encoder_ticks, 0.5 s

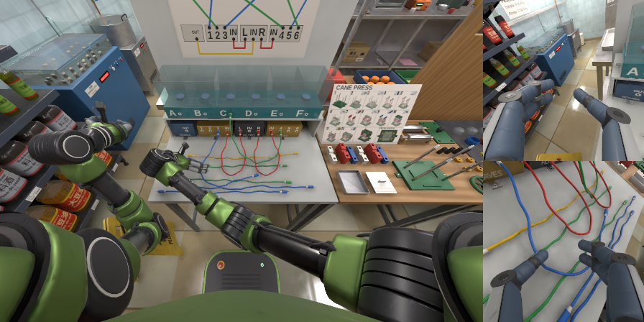R joints -57 38 73 -36 -91 163, 512 179 885, 28 -67 -69, -66 -66 37, 46, tips 0 -32 146, 12 30 147, -12 31 146. L joints 34 21 144 37 -109 73, 530 450 1127, 77 53 -35, 40 -83 -40, 30, tips 0 24 145, 12 -23 147, -12 -23 147. Torso joints 508. Base. Head 0 55. Camera 106 3 1503, 57 0 -82, 0 -100 0
1396,2483,2878,1643,1009,3897,46,0,-32,146,12,30,147,-12,31,146,2434,2287,3681,2474,806,2884,30,0,24,145,12,-23,147,-12,-23,147,508,0,0,2048,2047,2673

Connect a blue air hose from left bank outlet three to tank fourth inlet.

1410,2432,2977,1619,972,3847,25,0,-20,145,12,20,146,-12,20,146,2424,2284,3681,2458,810,2887,13,0,17,143,12,-15,145,-12,-16,145,508,0,0,2048,2047,2673
